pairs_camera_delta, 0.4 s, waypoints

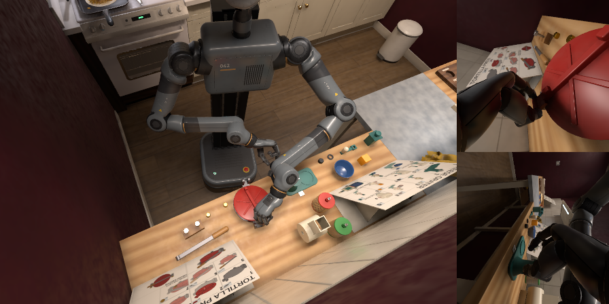R 200 36 1090, 42 86 31, 88 -46 10, 18, tips 17 22 124, 26 70 125, 6 44 75, -13 40 66. L 148 282 986, 13 83 54, 84 -38 39, 7, tips 19 -30 123, 25 -62 125, 6 -45 63, -14 -43 56. Base. Camera 1070, 4 -45 -89

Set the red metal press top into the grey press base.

R: position x=+0 y=-1 z=+0 rotation rx=-0.1 ry=+0.0 rz=+0.0 grip=+1 thumb thumb_x=+0 thumb_y=+0 thumb_z=+0 index index_x=+0 index_y=+0 index_z=+0 middle middle_x=+0 middle_y=+0 middle_z=+0 ring ring_x=+0 ring_y=+1 ring_z=+0 | L: position x=+1 y=+1 z=-4 rotation rx=+0.0 ry=+0.6 rz=+1.3 grip=-7 thumb thumb_x=+2 thumb_y=-28 thumb_z=-11 index index_x=-2 index_y=+26 index_z=-12 middle middle_x=+0 middle_y=+0 middle_z=+0 ring ring_x=+0 ring_y=+0 ring_z=+0 | base forward=+0 left=+0 turn_left=+0.0
